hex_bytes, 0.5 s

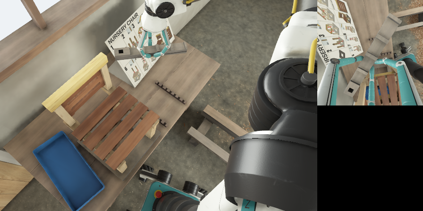R 23 649 503, 0 100 1, 18 1 -98, 31, tips 0 -30 199, 12 13 196, -11 13 196. Base. Camera 966, 7 92 40, 100 -8 0

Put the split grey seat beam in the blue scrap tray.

4CD98E36E7FF8039CAE91800800800800800800800800800800800800
